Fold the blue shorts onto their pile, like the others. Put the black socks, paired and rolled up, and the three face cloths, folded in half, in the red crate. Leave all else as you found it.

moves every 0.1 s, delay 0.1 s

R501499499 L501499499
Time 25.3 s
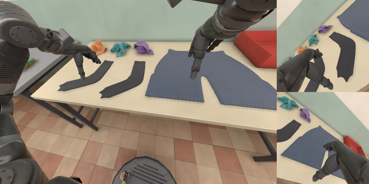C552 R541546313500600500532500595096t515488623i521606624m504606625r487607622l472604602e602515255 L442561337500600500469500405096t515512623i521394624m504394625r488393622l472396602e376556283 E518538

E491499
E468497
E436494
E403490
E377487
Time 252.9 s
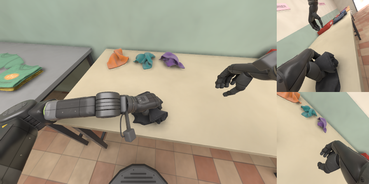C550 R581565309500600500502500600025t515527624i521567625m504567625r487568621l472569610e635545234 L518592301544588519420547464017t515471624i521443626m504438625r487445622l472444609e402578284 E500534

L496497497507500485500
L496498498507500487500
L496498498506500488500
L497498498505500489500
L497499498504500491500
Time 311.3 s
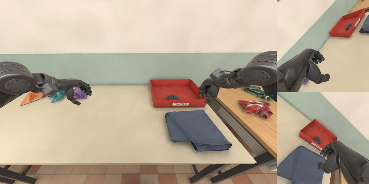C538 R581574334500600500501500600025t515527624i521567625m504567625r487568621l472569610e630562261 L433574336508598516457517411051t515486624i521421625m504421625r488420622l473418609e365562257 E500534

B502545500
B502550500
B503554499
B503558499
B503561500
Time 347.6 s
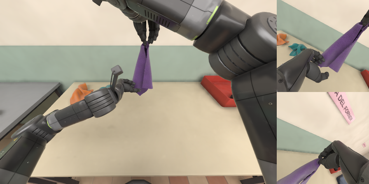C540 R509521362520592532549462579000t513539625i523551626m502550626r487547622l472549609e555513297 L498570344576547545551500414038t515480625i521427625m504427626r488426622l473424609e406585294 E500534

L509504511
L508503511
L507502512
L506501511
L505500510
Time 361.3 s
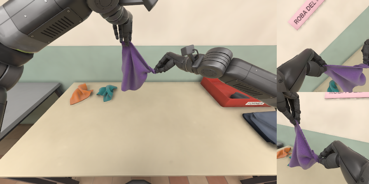C540 R525551355440574531493457590000t514539625i523551626m502550626r487547622l472549609e619550278 L489521358500590543481542411000t515460625i521448626m504451625r487453621l472451609e415521296 E500534

R499499499500500500500
hold
hold
hold
hold
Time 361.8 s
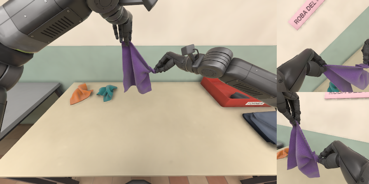C540 R524551355440574531493457590000t514539625i523551626m502550626r487547622l472549609e619550278 L489521358500590543481542411000t515460625i521448626m504451625r487453621l472451609e415521296 E500534

Rt505529487i496484493m503495496r500504501l499504501
Rt502506497i498502499m502508500r500511501l497513502
Rt501485500i498519500m500521500r499527502l499525501
Rt499478500i496523500m501519500r499525500l501525499
Rt500474500i497520499m501514499r501518499
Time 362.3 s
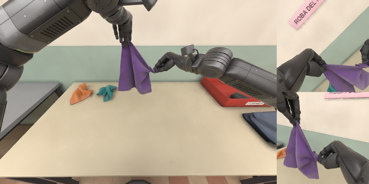C540 R525552355440574531493457590021t515530625i522565626m503566626r486569623l471571611e619550278 L489520358500590543481542411000t515460625i521448626m504451625r487453621l472451609e415521296 E500534

Rt500487500m501510499r501507498l502506498
Rt500497500i499504500m500506500l501502499
hold
Ri500499500l500501500
hold
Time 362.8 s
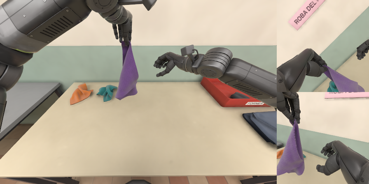C540 R525551355440574531493457590043t515518625i521576626m504576626r487576622l473578609e619550278 L489520358500590543481542411000t515460625i521448626m504451625r487453621l472451609e415521296 E500534

hold
hold
hold
hold
R502500498499501502500
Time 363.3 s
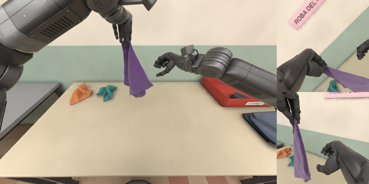C540 R525551355440574531493457590042t515518625i521575625m504576626r487576622l473578609e619550278 L489520358500590543481542411000t515460625i521448626m504451625r487453621l472451609e415521296 E500534

R505503497498502505500
R508504496497503507500
R509505495496504509500
R509505495496505511500
R509506494496506512500
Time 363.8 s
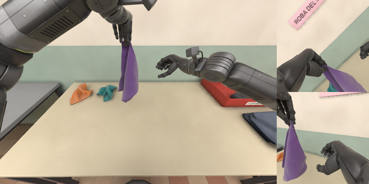C540 R528554354432567531504462592042t515518625i521575625m504576626r487576622l473578609e622554273 L489520358500590543481542411000t515460625i521448626m504451625r487453621l472451609e415521296 E500534

R508508493495507513500
R507510493495507514500
R507511493495507515500
R507512492494508515500
R506512491494508514500
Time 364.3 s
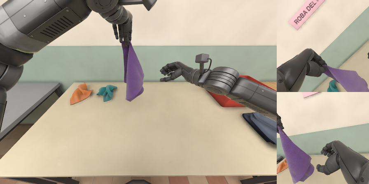C540 R532559351422551535525474593042t515518625i521575625m504576626r487576622l473578609e626561267 L489520358500590543481542411000t515460625i521448626m504451625r487453621l472451609e415521296 E500534

R505513491495507514500
R504513492495507514500
R503513492495507513500
R502513492495506512500
R501512493496505511500e502509493
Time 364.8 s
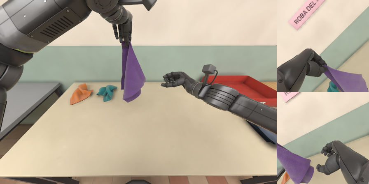C540 R535565347416535541541491591042t515518625i521575625m504576626r487576622l473578609e628568261 L489520358500590543481542411000t515460625i521448626m504451625r487453621l472451609e415521297 E500534

R501511494497505510500e501508494
R500510494497504508500
R499506495498503505500
hold
hold
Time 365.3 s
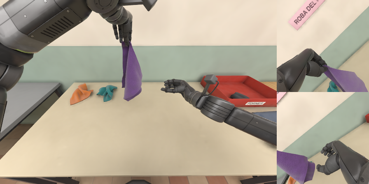C540 R535570345415526546547500588042t515518625i521575625m504576626r487576622l473578609e628572259 L489521358500590543481542411000t515460625i521448626m504451625r487453621l472451609e415521297 E500534

hold
hold
hold
R498499499
R497499499
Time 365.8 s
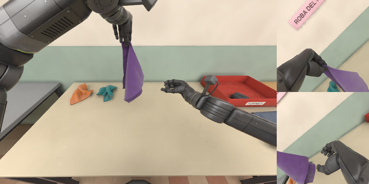C540 R535570345415526546547500588042t515518625i521575625m504576626r487576622l473578609e628572260 L489521358500590543481542411000t515460625i521448626m504451625r487453621l472451609e415521297 E500534

hold
hold
hold
hold
hold
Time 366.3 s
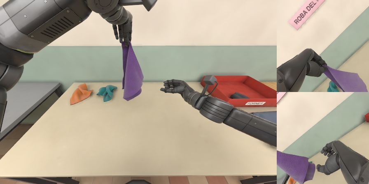C540 R534570345415526545547500588042t515518625i521575625m504576626r487576622l473578609e628572260 L489521358500590543481542411000t515460625i521448626m504451625r487453621l472451609e415521297 E500534

hold
hold
hold
hold
hold
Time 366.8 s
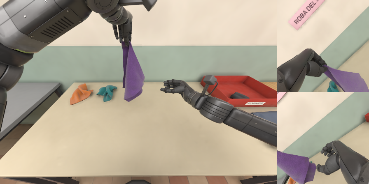C540 R535570345415526545547500588042t515518625i521575625m504576626r487576622l473578609e628572260 L489521358500590543481542411000t515460625i521448626m504451625r487453621l472451609e415521297 E500534

hold
hold
hold
hold
hold
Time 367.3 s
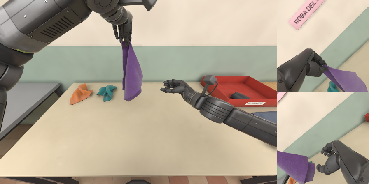C540 R535570345415526546547500588042t515518625i521575625m504576626r487576622l473578609e628572260 L489521358500590543481542411000t515460625i521448626m504451625r487453621l472451609e415521297 E500534

hold
hold
hold
hold
hold
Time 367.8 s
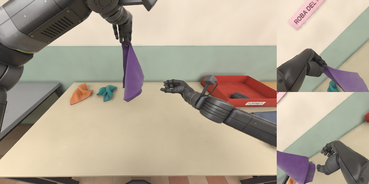C540 R535570345415526546547500588042t515518625i521575625m504576626r487576622l473578609e628572260 L489521358500590543481542411000t515460625i521448626m504451625r487453621l472451609e415521297 E500534

hold
hold
hold
hold
hold
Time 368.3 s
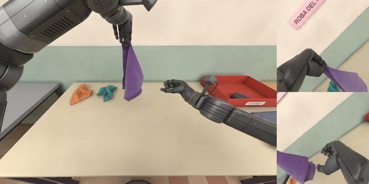C540 R535570345415526546547500588042t515518625i521575625m504576626r487576622l473578609e628572260 L489521358500590543481542411000t515460625i521448626m504451625r487453621l472451609e415521297 E500534

hold
hold
hold
hold
hold
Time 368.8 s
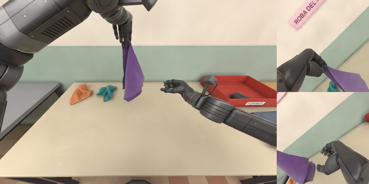C540 R535570345415526546547500588042t515518625i521575625m504576626r487576622l473578609e628572260 L489521358500590543481542411000t515460625i521448626m504451625r487453621l472451609e415521297 E500534

hold
hold
hold
hold
hold
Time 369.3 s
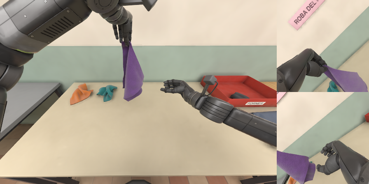C540 R535570345415526546547500588042t515518625i521575625m504576626r487576622l473578609e628572260 L489521358500590543481542411000t515460625i521448626m504451625r487453621l472451609e415521297 E500534

hold
hold
hold
hold
hold
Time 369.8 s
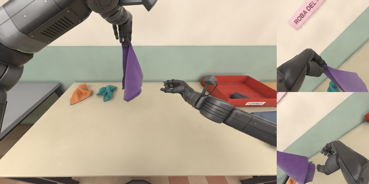C540 R535570345415526546547500588042t515518625i521575625m504576626r487576622l473578609e628572260 L489521358500590543481542411000t515460625i521448626m504451625r487453621l472451609e415521297 E500534

hold
hold
hold
hold
hold
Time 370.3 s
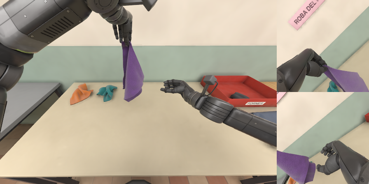C540 R535570345415526546547500588042t515518625i521575625m504576626r487576622l473578609e628572260 L489521358500590543481542411000t515460625i521448626m504451625r487453621l472451609e415521297 E500534

hold
hold
hold
R497498499 L498499499500502500500
R496498499 L498499500500505500500
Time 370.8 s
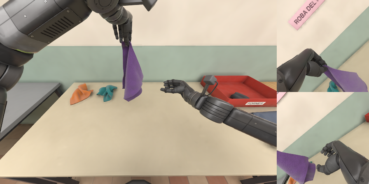C540 R534570345415526545547500588042t515518625i521575625m504576626r487576622l473578609e628572260 L489521358501590543479542412000t515460625i521448626m504451625r487453621l472451609e415521297 E500534

R495497499500499500500 L497499501500507499500
R494497500 L497498502500507499500
R494498500 L497499502500508500500
R494498499 L497499502500509500500
R494497499500499500500 L497499502500510500500
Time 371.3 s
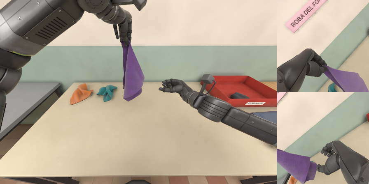C540 R532569345415526545546500589042t515518625i521575625m504576626r487576622l473578609e627573262 L489521359506590542468542415000t515460625i521448626m504451625r487453621l472451609e411525297 E500534

R493496500 L497498502501510500500
R493497500 L497499502501511500500
R493497500500499500500 L496499503500511499500
R492497500 L496499503500512499500
R492496500500499500500 L497499503500512500500
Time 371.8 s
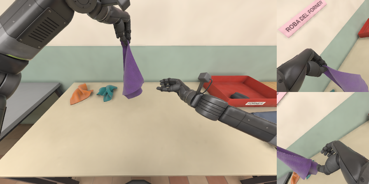C540 R528568346414526543545500589042t515518625i521575625m504576626r487576622l473578609e625574265 L488521362516590540450542424000t515460625i521448626m504451625r487453621l472451609e408529297 E500534

R492497499 L496499503500512500500
R492497499500499500500 L496499503500513500500
R492496500 L496498503500514499500
R492496500500499500500 L497499504500514499500
R492497500500499500500 L497499504500513500500
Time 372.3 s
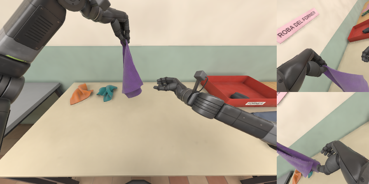C540 R525567346413526542543500590042t515518625i521575625m504576626r487576622l473578609e623574269 L487520364524590536436543437000t515460624i521449626m504451625r487453621l472451609e407534298 E500534

R492497500501499500500 L497499504500513500500
R492496500501499500500 L497498503500514500500
R491496499500499500500e496498507 L497499503500514500500
R491496499500499500500e496497507 L498500503500513500500
R492497500500499500500 L498499504501513500500
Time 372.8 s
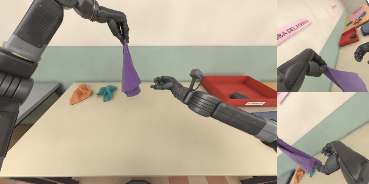C540 R520565347412526540541500591042t515518625i521575625m504576626r487576622l473578609e620574272 L486521366533590528421542456000t515460624i521449626m504451625r487453621l472451609e410537300 E500534

R492497500500499500500 L497499504500513500500
R493497500500499500500 L497499503500512500500
R493497499500499500500 L497499503500512500500
R493497499500499500500 L498499503500512500500
R493496500 L498498503500511500500
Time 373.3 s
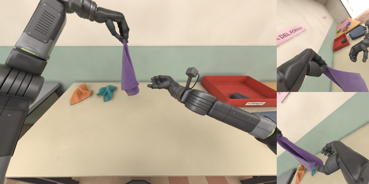C540 R517565347411526538540500592042t515518625i521575625m504576626r487576622l473578609e618575275 L485521368538590521414542473000t515460624i521449626m504451625r487453621l472451609e416537303 E500534

R494497500500499500500 L498499502500510500500
R494497499 L498499502500509500500
R494497499500499500500 L498499502500509500500
R494497499 L498498502500509500500
R495498500 L498499502500508501500
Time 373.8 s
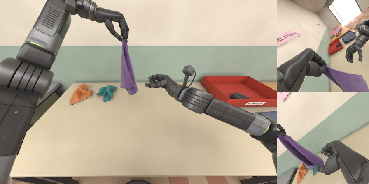C540 R514564347411526537539500592042t515518625i521575625m504576626r487576622l473578609e616575278 L484521370541590514410542489000t515460624i521449626m504451625r487453621l472451609e425533304 E500534

R496498499500499500500 L498499501500507501500
R496498499 L499498500501506500500
hold
L499499499500501500500
hold
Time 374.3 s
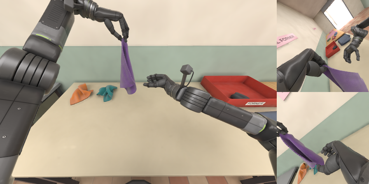C540 R513563347411526536538500593042t515518625i521575625m504576626r487576622l473578609e615575279 L484521371542590511410542496000t515460624i521449626m504451625r487453621l472451609e431528304 E500534

hold
L500499498
hold
hold
hold
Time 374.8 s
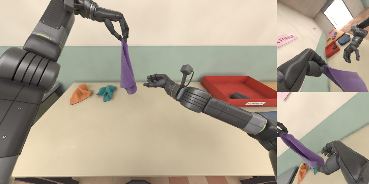C540 R513563347411526536538500593042t515518625i521575625m504576626r487576622l473578609e615575279 L484521371542590511409542495000t515460624i521449626m504451625r487453621l472451609e431528304 E500534

hold
hold
hold
hold
hold
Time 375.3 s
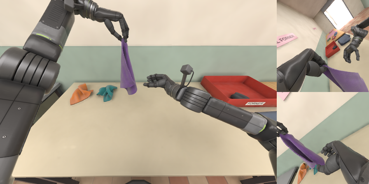C540 R513563347411526536538500593042t515518625i521575625m504576626r487576622l473578609e615575279 L484521371542590511409542495000t515460624i521449626m504451625r487453621l472451609e431528304 E500534

hold
hold
hold
hold
hold
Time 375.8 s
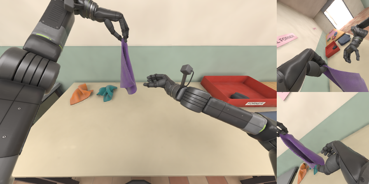C540 R513563347411526536538500593042t515518625i521575625m504576626r487576622l473578609e615575279 L484521371542590511409542495000t515460624i521449626m504451625r487453621l472451609e431528304 E500534

hold
hold
hold
hold
hold
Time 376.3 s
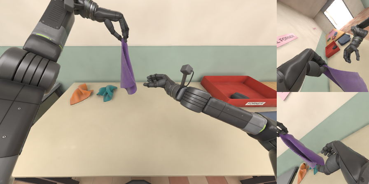C540 R513563347411526536538500593042t515518625i521575625m504576626r487576622l473578609e615575279 L484521371542590511409542495000t515460624i521449626m504451625r487453621l472451609e431528304 E500534

hold
hold
hold
hold
hold
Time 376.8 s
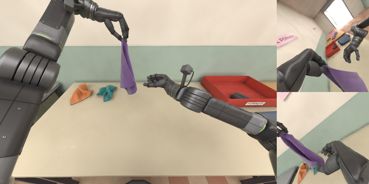C540 R513563347411526536538500593042t515518625i521575625m504576626r487576622l473578609e615575279 L484521371542590511409542495000t515460624i521449626m504451625r487453621l472451609e431528304 E500534

hold
hold
hold
hold
hold
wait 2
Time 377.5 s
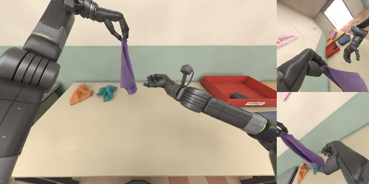C540 R513563347411526536538500593042t515518625i521575625m504576626r487576622l473578609e615575279 L484521371542590511409542495000t515460624i521449626m504451625r487453621l472451609e431528304 E500534

hold
hold
R495500500501499501500t500501500m500499500r500497500l500497500
R489502500501498501500t501508499i500496500m500498500
R485504501501498501500t500503500i500498500m500497500r500498500
R482504502501497501500t500508498i500496499m500498499r500499500e489506510
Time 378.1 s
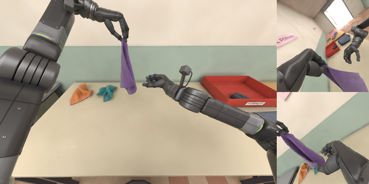C540 R509564348410525535536500593035t516523624i521573625m504574626r487574622l473575609e613577281 L484521371542590511409542495000t515460624i521449626m504451625r487453621l472451609e431528304 E500534

R480505503501497502500t499498500i500499500m500498500e488506511
R478505503501497502500t500498500m500499500
R479504503i500501501
R479504504500499500500i500501500
R480504505500499500500
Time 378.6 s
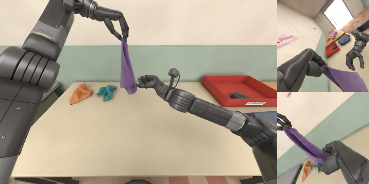C540 R498567350408522531532500595036t515522624i521572626m504572625r487573622l473575609e605580286 L484520370542590511409542495000t515460624i521449626m504451625r487453621l472451609e432528304 E500534

R481504505
R484503504
R488502503
R493500501
hold
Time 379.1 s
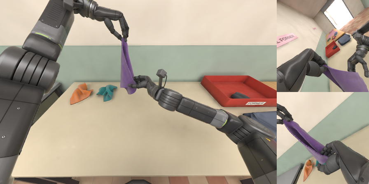C540 R491569352407522531531500595036t515521624i521572625m504572625r487573622l473575609e598583290 L484520370542590511409542495000t515460624i521449626m504451625r487453621l472451609e432528304 E500534

hold
hold
hold
hold
R501499499
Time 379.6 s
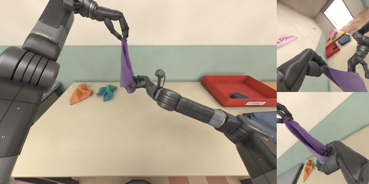C540 R491568352407522531531500595036t515521624i521572625m504572625r487573622l473575609e598583290 L484520370542590511409542495000t515460624i521449626m504451625r487453621l472451609e432528304 E500534

hold
hold
hold
hold
hold
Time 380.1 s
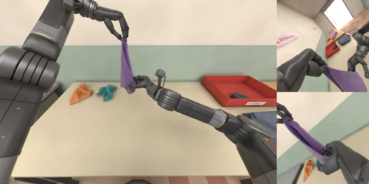C540 R491569352407522531531500595036t515521624i521572625m504572625r487573622l473575609e598583290 L484520370542590511409542495000t515460624i521449626m504451625r487453621l472451609e432528304 E500534

hold
Rm500499500l500499500
R500499500t500505500i500495500m500495500r500495500l500495500
R500499501
Ri500495500m500495500r500495500l500495500
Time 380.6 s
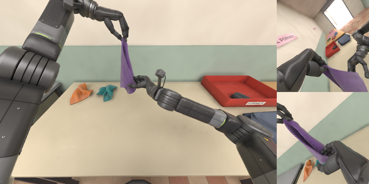C540 R492569353407522531531500595032t515523624i521570625m504570625r487571622l472573609e598583290 L484520370542590511409542495000t515460624i521449626m504451625r487453621l472451609e432528304 E500534

R499499500t500504500i500495500m500495500r500495500l500495500
Rt500503500i500495500m500495500r500495500l500495500
Rt500504500i500495500m500495500r500495500l500495500
Rt500504500i500495500m500495500r500495500l500495500
Rt500504500i500495500m500495500r500495500l500495500
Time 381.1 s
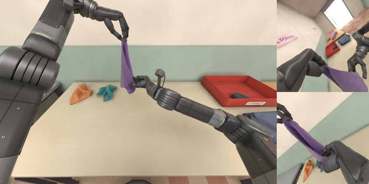C540 R491569353407522531531500595017t515530624i521562625m504561625r487563622l472564609e598583290 L484520370542590511409542495000t515460624i521449626m504451625r487453621l472451609e432528304 E500534

Rt500504500i500495500m500495500r500495500l500495500
Rt500504500i500495500m500495500r500495500l500495500
Rt499504500i500495500m500495500r500495500l500495500
Rt499504500i500495500m500494500r500495500l500495500
Rt500504500i500494500m500494500r500495500l500495500
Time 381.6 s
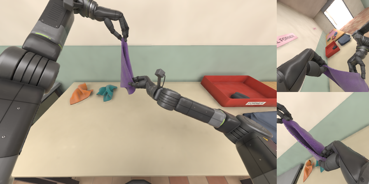C540 R491569353407522531531500595005t515535624i521555626m504554626r487556622l472557609e598583290 L484520370542590511409542495000t515460624i521449626m504451625r487453621l472451609e432528304 E500534

Rt500505500i500494499m500494499r500495500l500495500
Rt500506500i500493499m500494500r500495500l501495500
Rt500506499r500495500l501495500
Rt501508498i500494498m501496498
Rt501514496i499491497m501494497
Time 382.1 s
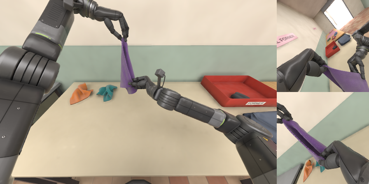C540 R491569353407522531531500595001t515534626i521551626m504550627r487548622l473549609e598583290 L484520370542590511409542495000t515460624i521449626m504451625r487453621l472451609e432528304 E500534

R501498499t503527490i498485494m501491495
R504497499501500497500t504538482i497479490m501488493 L498500497500498500500
R507495499502499494500t505539481i498478490e508485500 L496501496500495499500
R509494498502499492500e511481499 L494502495499492499500
R511493498502499491500m502488493e511480499 L494502494499491499500e473514497
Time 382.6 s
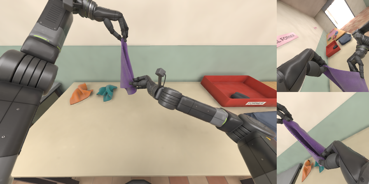C540 R493568353409527530531497595000t515536625i521551626m503549627r487547622l473549609e601578290 L483521370541590513410543491000t515460624i521449626m504451625r487453621l472451609e425533304 E500534

R512493498502499490500e512480498 L494503493499490499500
R513492498503498489500 L494504493499490499500
R514491498504498488500 L494504493499489499500
R514491498504498487500 L494505493499488499500
R514490498503498486500 L494505492499487498500
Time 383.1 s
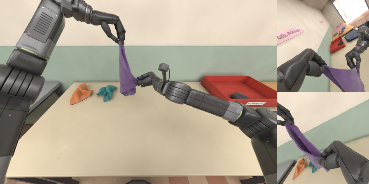C540 R501565353415544530526485595000t515536625i521551626m502549626r487547622l473549609e607568289 L480524367539590520415543471000t515460624i521449626m504451625r487453621l472451609e411540301 E500534

R514489497503497485500 L494506491498487498500
R515488498504497485500 L493506491498487499500
R515488498504498485500 L494506491499486499500
R515487498504498485500e506474495 L495507491499485498500
R514486498504497484500 L496509490498485498500
